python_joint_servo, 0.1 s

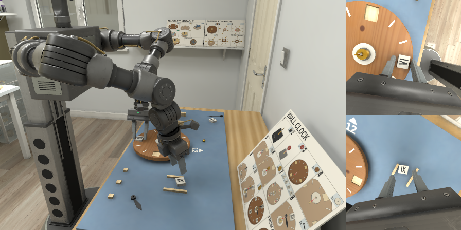R joints 103 44 -125 93 -50 6 -81, 587 -343 92, 19 16 -97, 65 -76 0, 46. L joints 95 -6 -118 106 -42 -8 -74, 387 -102 57, -1 -35 -94, -100 3 0, 41. Torso joints 754. Camera 655 -991 566, -12 91 -40, 99 13 0
right.servo_j([1.795, 0.776, -2.179, 1.626, -0.867, 0.099, -1.417])
right.gripper.move(0.046)
left.servo_j([1.660, -0.102, -2.056, 1.843, -0.729, -0.147, -1.295])
left.gripper.move(0.041)
torso.move(0.754)

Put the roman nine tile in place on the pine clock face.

right.servo_j([1.796, 0.775, -2.184, 1.618, -0.862, 0.112, -1.456])
left.servo_j([1.674, -0.097, -2.047, 1.852, -0.735, -0.138, -1.287])
